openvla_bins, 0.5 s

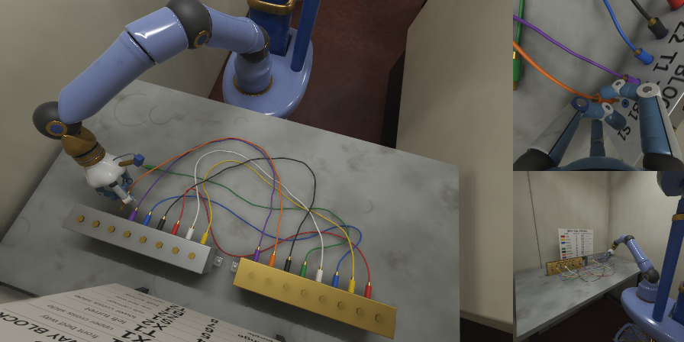R -347 72 637, 17 68 71, -37 71 -59, 20, tips 0 28 101, 12 3 130, -13 4 130. Base. Camera 676, 2 -35 -94

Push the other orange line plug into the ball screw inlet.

124 141 124 108 123 134 8 128 128 128 128 128 128 128 128 128 128 128 128
